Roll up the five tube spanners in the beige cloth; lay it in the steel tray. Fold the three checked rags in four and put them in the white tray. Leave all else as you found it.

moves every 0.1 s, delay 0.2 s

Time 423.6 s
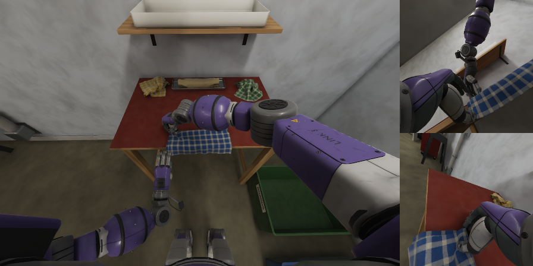C554 R464636351500600500422500562034t515522624i521572625m504571625r487572621e542559301 L464641315500537593500593463049t515485624i521421625m504421625r487420621e416597233 E500554

R501500499i500495500m500495500r500495500
Rt500503500i500495500m500495500r500495500
R501500499t500503500i500495500m500495500
Rt500503500i500495500m500495500r500495500
R501500499t500504500i500495500m500495500r500495500
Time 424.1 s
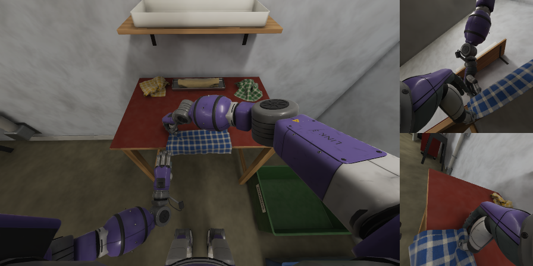C554 R464636351500600500422500562024t515526624i521565625m504564625r487565621e543559301 L464641315500537593500593463049t515485624i521421625m504421625r487420621e416597233 E500554

R501500499t500504500i500495500m500495500r500495500
R501501499t500504500i500495500m500495500r500495500
R501501499t500505500i500494500m500495500r500495500
Rt500505500i500494500m500495500r500495500
R501500500t500505500i500493500m500495500r500495500
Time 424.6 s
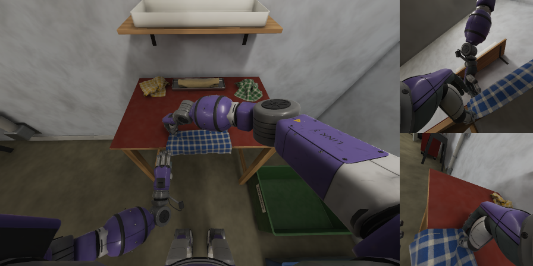C554 R465636351500600500422500562012t515530624i521558626m504557625r487557621e543559301 L464641315500537593500593463049t515485624i521421625m504421625r487420621e416597233 E500554

Rt500506500i500493499m500495500r500495500
Rt500507500i500492498m500495500r500495500
R500501500t501507500m500495500r500495500
Rt501508499
Rt502512497i499493498m501496498
